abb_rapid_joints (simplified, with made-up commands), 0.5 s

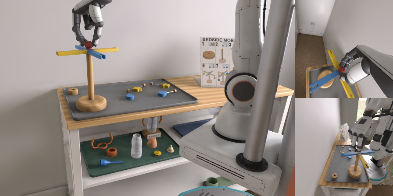R joints -26 -1 93 -17 58 -14, 608 268 283, -1 0 -100, 91 42 -1, 21, tips 20 44 176, 34 85 178, 8 87 177, -14 61 79, -31 59 72. Torso joints 325. Camera -208 819 431, 62 -69 -36, -73 -68 4
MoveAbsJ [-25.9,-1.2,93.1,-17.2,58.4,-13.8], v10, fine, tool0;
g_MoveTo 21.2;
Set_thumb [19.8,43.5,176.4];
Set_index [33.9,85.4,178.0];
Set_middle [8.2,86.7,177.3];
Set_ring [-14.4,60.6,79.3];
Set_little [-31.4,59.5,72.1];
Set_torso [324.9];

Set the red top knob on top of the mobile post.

MoveAbsJ [-37.4,4.2,87.5,-55.7,79.7,38.4], v400, fine, tool0;
g_MoveTo 6.0;
Set_thumb [21.8,59.5,172.4];
Set_index [31.9,75.8,175.1];
Set_middle [8.0,79.9,174.6];
Set_ring [-14.9,60.4,79.7];
Set_little [-30.6,58.9,72.5];
